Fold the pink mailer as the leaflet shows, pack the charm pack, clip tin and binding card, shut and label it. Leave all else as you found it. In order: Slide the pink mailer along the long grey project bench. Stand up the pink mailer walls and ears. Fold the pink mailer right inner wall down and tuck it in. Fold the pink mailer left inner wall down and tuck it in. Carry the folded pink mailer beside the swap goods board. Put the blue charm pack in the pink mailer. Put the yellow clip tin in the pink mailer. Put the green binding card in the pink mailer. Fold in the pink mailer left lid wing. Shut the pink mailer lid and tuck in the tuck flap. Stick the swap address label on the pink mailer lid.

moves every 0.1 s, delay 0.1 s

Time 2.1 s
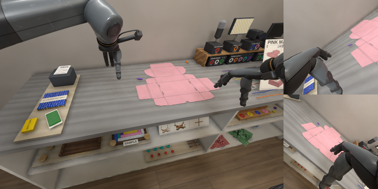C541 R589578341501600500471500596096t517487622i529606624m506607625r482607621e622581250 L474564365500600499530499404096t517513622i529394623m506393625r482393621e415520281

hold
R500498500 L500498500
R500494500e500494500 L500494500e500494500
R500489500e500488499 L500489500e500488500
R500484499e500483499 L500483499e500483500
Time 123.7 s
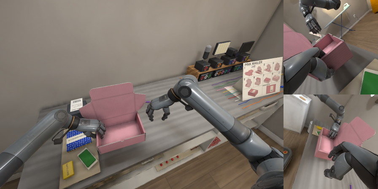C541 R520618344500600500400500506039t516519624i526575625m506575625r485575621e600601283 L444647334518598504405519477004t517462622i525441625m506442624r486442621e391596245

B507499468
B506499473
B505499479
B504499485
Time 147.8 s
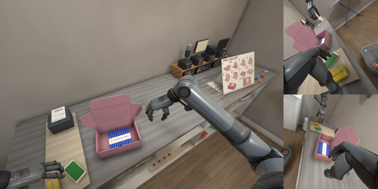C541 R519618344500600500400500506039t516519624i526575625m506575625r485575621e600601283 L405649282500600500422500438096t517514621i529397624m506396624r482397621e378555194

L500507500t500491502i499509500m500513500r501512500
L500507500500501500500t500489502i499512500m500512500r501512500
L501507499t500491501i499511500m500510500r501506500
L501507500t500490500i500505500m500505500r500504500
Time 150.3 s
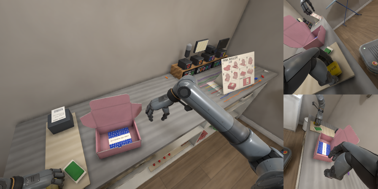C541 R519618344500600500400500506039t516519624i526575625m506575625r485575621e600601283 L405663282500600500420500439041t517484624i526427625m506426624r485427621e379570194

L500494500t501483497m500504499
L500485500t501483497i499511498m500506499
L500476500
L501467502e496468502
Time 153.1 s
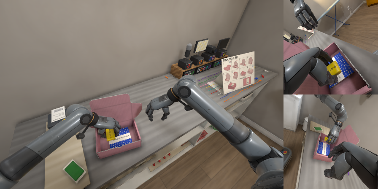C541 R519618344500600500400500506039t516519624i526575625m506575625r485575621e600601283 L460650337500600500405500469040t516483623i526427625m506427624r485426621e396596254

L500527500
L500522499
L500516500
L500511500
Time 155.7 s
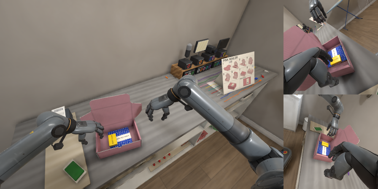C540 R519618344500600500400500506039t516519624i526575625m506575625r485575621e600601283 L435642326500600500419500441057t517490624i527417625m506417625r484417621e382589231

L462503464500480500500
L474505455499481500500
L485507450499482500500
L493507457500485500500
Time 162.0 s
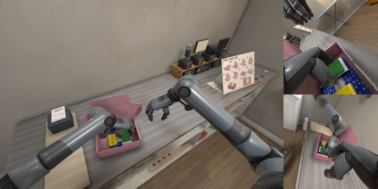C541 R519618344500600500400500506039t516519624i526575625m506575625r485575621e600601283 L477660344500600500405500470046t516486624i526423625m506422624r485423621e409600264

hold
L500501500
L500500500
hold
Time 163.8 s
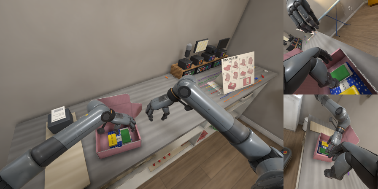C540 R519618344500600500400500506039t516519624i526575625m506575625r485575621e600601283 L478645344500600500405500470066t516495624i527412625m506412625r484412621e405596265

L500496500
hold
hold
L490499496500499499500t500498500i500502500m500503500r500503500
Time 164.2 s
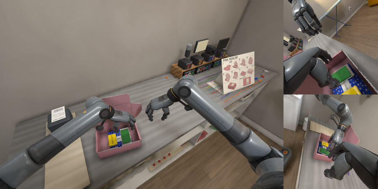C541 R519618344500600500400500506039t516519624i526575625m506575625r485575621e600601283 L477643344500600500405500470066t517495624i527412625m506412625r484412621e405595265

L478497491501498497500t500492500i499508500m500508500r501508500
R497501499500499500500 L464496486502496495500t500488500i499511500m500512500r501512500
R492503498500498500500 L454495482503495494500t500489500i499511500m500507500r501510500
R479509497500495500500 L450495480503495493500t500497500i500505500m500505500r500505500
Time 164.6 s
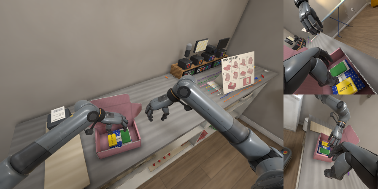C541 R518619343500600499400500504039t516519624i526575625m506575625r485575621e599601284 L464641338506600503407507465046t517485624i526422625m506422625r485423621e395596253

R467515496500492501500 L450495480502495493500t500498500i500503500m500503500r500502500
R459520496500490501500 L450495481502495493500t500501500m500501500
R455522496500489502500 L450495483503495493500t500495499i500505499m500502499
R453522495500489502500 L449494486503493492500t500500499i500501500m500501500
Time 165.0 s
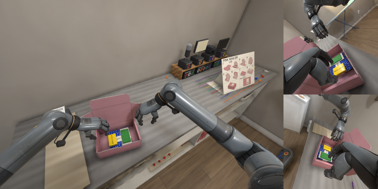C541 R502626342499600499400499490039t516519624i526575625m506575625r485575621e590604290 L443639330516598509411518459041t517483624i526426625m506425625r485425621e386593235

R453522494500489502500 L447492491504491492500t500495500i500502500m500502500e488490466
R458524495501490502500 L446491496505489491500t500500501i500498500m500500501e491491471
R465529498501491501500 L447491500505488491500m500499500
R477537502501494501500 L450492506505489492500t500501500m500499500
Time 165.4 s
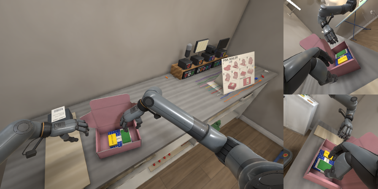C540 R483637340497600499403497475039t516519624i526575625m506575625r485575621e578607297 L421635329527594519422533447039t517481624i526426625m506425625r485425621e382590222

R489542504 L456493514504490493500
R497538505 L469496528502494495500
R500530504 L483498540501498498500
R501521504 L497499542
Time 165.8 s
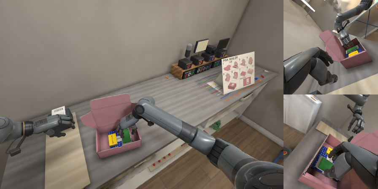C540 R480652342497600499404497473039t516519624i526575625m506575625r485575621e573610296 L407633340532591526430541442039t517481624i526425624m506425625r485425621e384592229

R501513502 L508500535
R500505500 L519499523500499501500
R500501499 L525499513
L523499507e502500505
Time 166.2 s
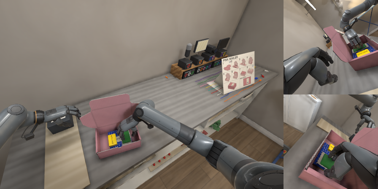C541 R480656342496600499404496473039t516519624i526575625m506575625r485575621e573611295 L413633351531591526430540441039t517481624i526425624m506425625r485425621e387594239

L518499506e501499504
L509500503
L504500501
hold
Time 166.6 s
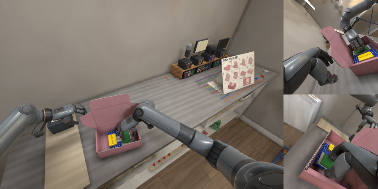C541 R480656342496600499404496473039t516519624i526575625m506575625r485575621e572611295 L418633352531591526430540441039t517481624i526425624m506425625r485425621e387593240

hold
hold
R501502500 L499500495
R500504500 L499500490500498500500
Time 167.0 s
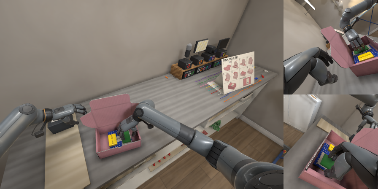C541 R480656342496600499404496473039t516519624i526575625m506575625r485575621e573611295 L418633352531591526430541441039t517481624i526425624m506425625r485425621e387593239

R500505499 L501500482500497500500
R500506499 L503500477500496500500
Ri500501500m500501500 L508502474499494501500
R501506500 L513504474498492501500
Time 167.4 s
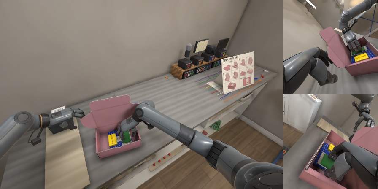C540 R479656343496600499404495473038t516519624i526574625m506574624r485575621e572611295 L419633343528592528434540437039t517481624i526425624m506425625r485425621e384593229

Ri500501500 L520504477497490502500
L525503483496487504500
Ri500502500m500502501 L530502489495485504500
L533500495495484503500i500498501
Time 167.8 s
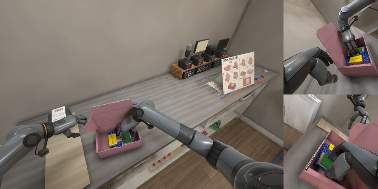C540 R480657343495600499404495473038t516519624i526573624m506574624r485575621e573611295 L428634335519594527445533423038t517481624i526428624m506425625r485425621e382590219

L535499502496483502500i500497501
Rm500503501 L535500507498483501500i500497501
Ri500503500 L534502511500484501500
Ri500503501 L533504515500485501500i500499500
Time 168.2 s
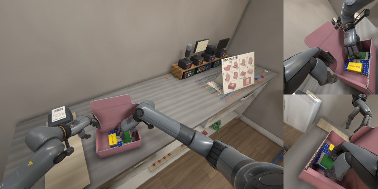C540 R480657343495600499404495473038t516519624i526574624m506574624r485575621e573611295 L442634336512595527465530411039t517481624i526424625m506426625r485425621e393606220

L530506518500487501500i500501499
Rm500503502 L524508519500489501500
L515507515500492501500
L505504509499496500500
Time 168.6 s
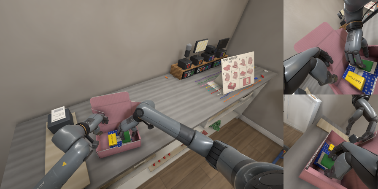C540 R479656343495600499404495473039t516519624i526575625m506575624r485575621e572611295 L452636343506595529480530407039t517481624i526425624m506426625r485425621e406617227

L491501501
L478498494
L469496489500500500500
L467494486
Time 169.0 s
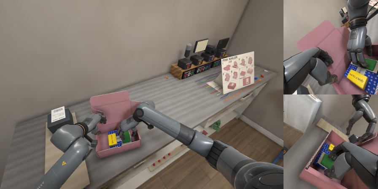C540 R479656343495600499404495473039t516519624i526575625m506575625r485575621e572611295 L444635341506596529481529406039t517481624i526425624m506426625r485425621e403614223

L467493485
L470490486499499500500
L481480486499497500500
Rm500503501 L493469486498496501500
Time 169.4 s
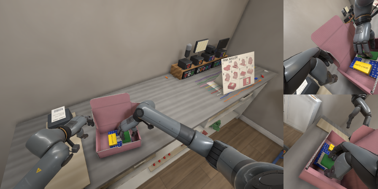C540 R480656343495600499404495473039t516519624i526574625m506574625r485575621e572611295 L433630334506596528483529406039t517481624i526426624m506425625r485425621e396609215

L503460487498495501500
L508455489497494500500
L513454498496493500500
L515455509494492500500
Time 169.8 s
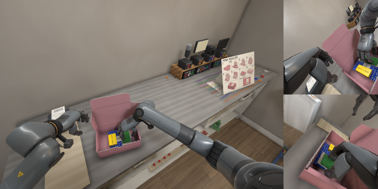C540 R480656343495600500404495473039t516519624i526575625m506575624r485575621e572611295 L435612330503597525491525404039t517481624i526426624m506425625r485425621e393606221

L518457519493491500500
L519459525493491500500
L520467530493491500500
L521477535493491500500
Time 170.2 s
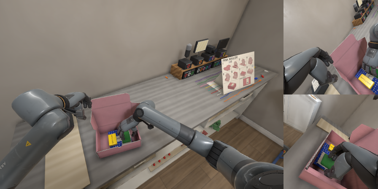C540 R479656343495600499404495473039t516519624i526575625m506575624r485575621e572611295 L443595339500599516504516401039t517481624i526426624m506425625r485425621e396601249

L522489541494490500500
L522499543496491500500
L519504537497493500500
Ri500502500 L513504527498495500500
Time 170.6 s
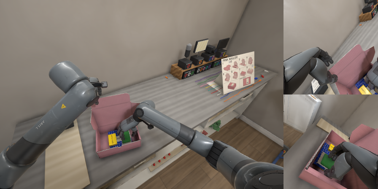C540 R479656343495600499404495473039t516519624i526575625m506575624r485575621e572611295 L452592355498600508517508402039t517481624i526426624m506425625r485425621e407593268

L506502514499497499500
L501501505
hold
Rm500503502
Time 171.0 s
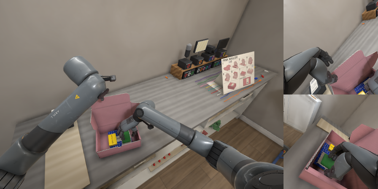C540 R480656343495600500404495473039t516519624i526575624m506575624r485575621e572611295 L454593359499600506520507402039t517481624i526426624m506425625r485425621e409592272

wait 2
L499501501
hold
L499501502
hold
Rm500504502
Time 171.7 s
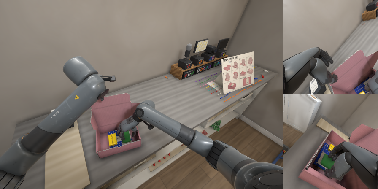C540 R479656343495600500404495473039t516519624i526575625m506574624r485575621e572611295 L454593359499600507520507402039t517481624i526426624m506425625r485425621e409592272

Ri500501501
L497500495501501500500
R501508499 L492499486502503501500
R500509499 L484498475503506501500
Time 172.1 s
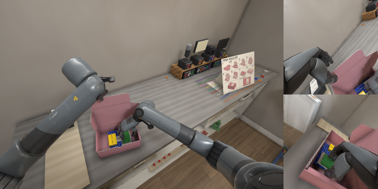C540 R479656343495600500404495473040t516519624i526576625m506575625r485575621e572611295 L452593356498600508518509402039t517481624i526426624m506425625r485425621e407594269

R500510499i500500499 L478497464503508500500
L476503460504510500500
L476513463505510500500
Rm500505502 L477526469506510500500e478516438
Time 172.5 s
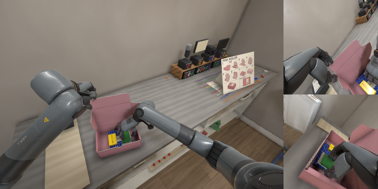C540 R479657343494600500404495473039t516519624i526575624m506574624r485575621e572611295 L443594341500599515504515401039t517481624i526426624m506425625r485425621e397600251

Ri500500501 L479536474506510500500
L481541479506511500500
Rm500506502 L482540483506511500500
Rm500506502 L484537491505513499500
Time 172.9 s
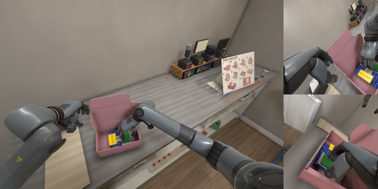C540 R479656343494600500404494473039t516519624i526575625m506574624r485575621e572611295 L435609331503597525489525404039t517481624i526426624m506425625r485425621e392605223

L487531501503516499500
L488527508503517499500
Rm500506502 L489525510503518499500
L490525510502518499500
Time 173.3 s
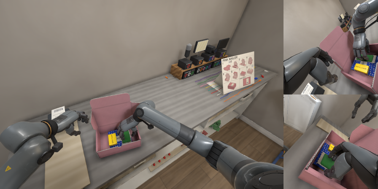C540 R479656343494600499404494473039t516519624i526575625m506574624r485575621e572611295 L431621332511595528466530411039t517481624i526426624m506425625r485425621e388600215

L490525510502518499500
L491523510502516498500
L494521509502513499500
L504516506500506500500
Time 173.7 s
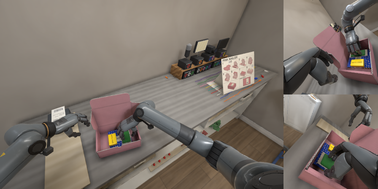C540 R479656343494600499404494473039t516519624i526575625m506574624r485575621e572611295 L428631335519594527447533422039t517481624i526426624m506425625r485425621e384594218

Rm500507502 L516510503498496501500
L526504503497488502500
L532501505497484502500
L532501509499483501500
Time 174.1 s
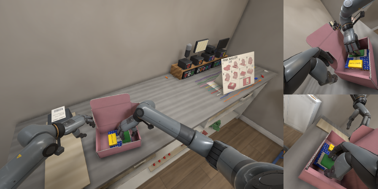C540 R479656343494600499404494473039t516519624i526575625m506575624r485575621e572611295 L437634337513596526456529415039t517481624i526426624m506425625r485425621e390603221

L531503514500484500500
L529505518500486500500
L525506521500488500500
L518506519500491500500
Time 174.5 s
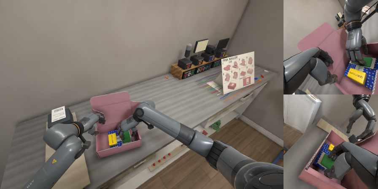C540 R479656343494600499404494473040t516519624i526575625m506575624r485575621e572611295 L448635343508596528475529408039t517481624i526426624m506426625r485425621e405616227

Ri500499500 L509505513500494500500
L497503505
L483499498
L472496491
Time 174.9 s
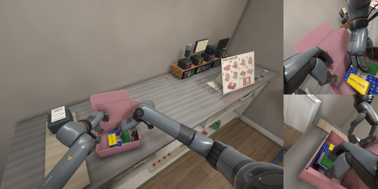C540 R479656343494600499404494473040t516519624i526575625m506575624r485575621e572611295 L448636345506595529480530407039t517481624i526426624m506425625r485426621e407617228

L468495486r500498500
L467495484r500499500
L468493484499499500500r500501500
L476486485499498500500r500501500
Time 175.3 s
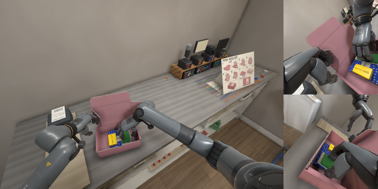C540 R479656343494600499404494473040t516519624i526575625m506575624r485575621e572611295 L435633338506596529480530406039t517481624i526426624m506425625r485424621e400612219

L488475485498497500500
L499465485498496500500
Ri500498500 L506457487497495501500
Rm500506503 L511455494496493501500
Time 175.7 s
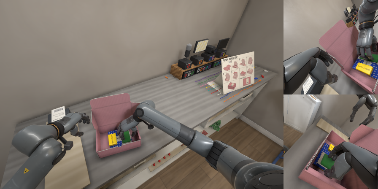C540 R479656343494600499404494473040t516519624i526575625m506575624r485575621e572611295 L433619331504596527486527405039t517481624i526426624m506425625r485425621e396609217

L514455505495492500500
L517457515494491500500
L519457523493491500500
L520463528493491500500
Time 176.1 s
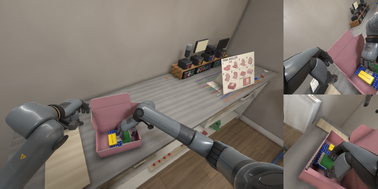C540 R479656343494600500404495473039t516519624i526574625m506574625r485575621e572611295 L440600336501598519498519402039t517481624i526426624m506425625r485425621e397606239

L521472533493491500500
L521485539494490500500
L522496544495490500500
L521503542496492500500
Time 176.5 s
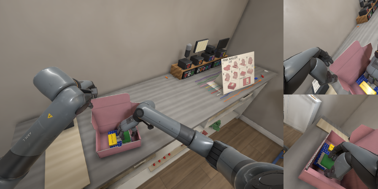C540 R479656343494600500404494473039t516519624i526575625m506574625r485575621e572611295 L449592351499599510513510401039t517481624i526426624m506425625r485425621e405597264

L516505533497494500500
Rm500507502 L509504521498496499500
Ri500499500 L503502510
hold
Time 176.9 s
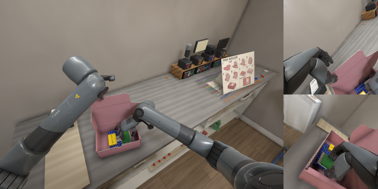C540 R479656343494600500404494473039t516519624i526575625m506575625r485575621e572611295 L453593360499600506519506402039t517481624i526426624m506425625r485425621e411593272

hold
L499502501
hold
hold
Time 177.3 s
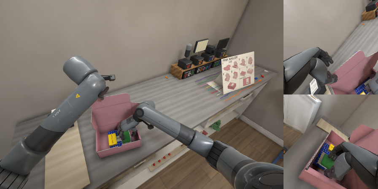C540 R479656343494600500404494473040t516519624i526575625m506575625r485575621e572611295 L453593360499600507519507402039t517481624i526426624m506425625r485425621e411594272

L499502502
hold
L499502502
hold
Ri500498500
Lt500497500i500502500m500503500r500503500
L500504501t500495500i500504500m500505500r500505500
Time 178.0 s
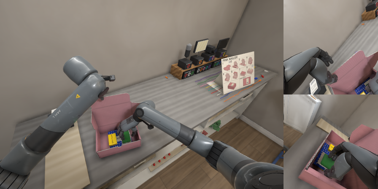C540 R479656343494600500404494473039t516519624i526575625m506575625r485575621e572611295 L453593360499600507519507402038t517481624i526426624m506426625r485426621e411594272

L500507500m500505500
L500513500t500496500i500504500m500505500r500505500
L499517500t500496500i500504500m500505500r500505500
L499519501t500496500i500504500m500505500r500505500
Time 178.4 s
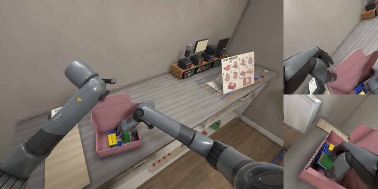C540 R479656343494600500404494473039t516519624i526575625m506575625r485575621e572611295 L454598359499600507519507402027t517475624i526431624m506432625r486432621e411596270

L499517502t500496500i500504500m500505500r500505500
L499511502t500496500i500504500m500505500r500505500
Lt500496500i500504500m500506500r500505500
L500502501t500496500i500504500m500506500r500505500
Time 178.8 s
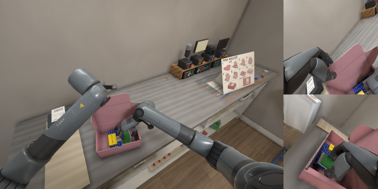C540 R479656343494600500404494473039t516519624i526575625m506575624r485575621e572611295 L453602359499600507519507402017t517471624i525436624m506438625r486438621e411598268

Lt500495500i500504500m500506500r500505500
Lt500495500i500504500m500506500r500505500
Lt500495500i500504500m500506500r500505500
Lt500495500i500504500m500505500r500505500
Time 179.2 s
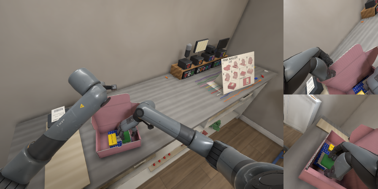C540 R479656343494600500404494473039t516519624i526575625m506575624r485575621e572611295 L454602359499600507519507402005t517465624i525441624m506446625r487444621e411598268

Lt500495500i500504500r500504500
Lt500499500i500505500m500501499
L499502502i500505500
L499504502t500498499m500502499r500501500
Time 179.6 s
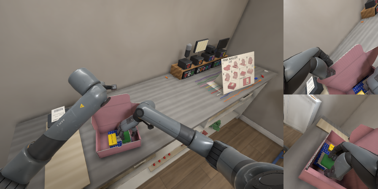C540 R479656343494600500404494473039t516519624i526575625m506575625r485575621e572611295 L454602359499600507519507402001t517464624i524445625m506447625r487448621e411598268

L499505502t501487496i500504498m500505498r500504500
L499505501t502476491i499509495m500507497
L499505501t504470487i499513493m500509496
Ri500497500 Lr500506497
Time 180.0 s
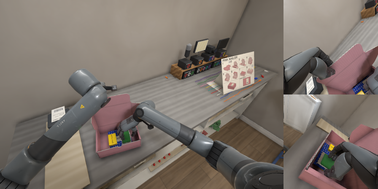C540 R479656343494600500404494473040t516519624i526575625m506575625r485575621e572611295 L454603359499600507519507402000t517460623i524446624m506448625r487449622e410598268

Lt504473487i499514494m500510495r501507497
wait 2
R500502499
R500493498
R501479498499501499500i500499500
R505466499499502501500i500502500m500498499
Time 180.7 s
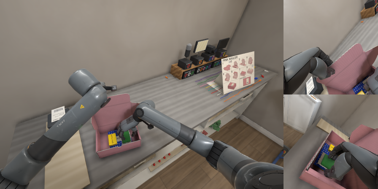C540 R480654342496600499404496473041t516519624i526572625m506581626r485575621e574610295 L454603359499600507519507402000t517461623i524446624m506448625r487450622e411598267

R517463499499504503500m500495498
R529466502499505506500m500494498
R539474507499507508500
R545482513498508509500
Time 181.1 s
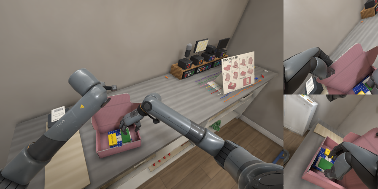C540 R489639342489599499403489479040t516519624i526574625m506576625r485575621e584608291 L454603359499600507519507402000t517461623i524446624m506448625r487450622e411598268

R547488518498508509500e525498478
R547490522499509510500e519499480 Lt504473488m500509496r501507496
R543491529499510511500
R539490535499511511500
